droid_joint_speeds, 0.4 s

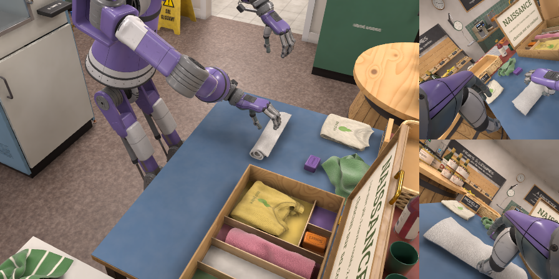R joints 90 13 -125 98 -4 -84 124, 509 9 856, 50 0 -86, 86 0 50, 59, tips 15 10 125, 21 84 125, 4 84 125, -12 84 121. L joints 64 66 -47 133 48 -69 44, 453 187 1044, 13 -4 -99, -95 30 -13, 52, tips 15 -14 124, 21 -80 125, 4 -80 125, -13 -81 122. Torso joints 486. Base. Camera 786 -1007 1699, -33 67 -66, 89 45 0

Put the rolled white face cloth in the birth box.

[-0.05, 0.00, 0.02, -0.03, -0.05, -0.01, -0.01, 0.38, 0.000, 0.000, 0.000, 0.000, 0.000, 0.000, 0.000, 0.000, 0.000, 0.000, 0.000, 0.000, 0.01, 0.03, 0.02, 0.04, 0.03, -0.01, 0.01, 0.46, 0.000, 0.000, 0.000, 0.000, 0.000, 0.000, 0.000, 0.000, 0.000, 0.000, 0.000, 0.000, 0.001, 0.000, 0.000, 0.000]
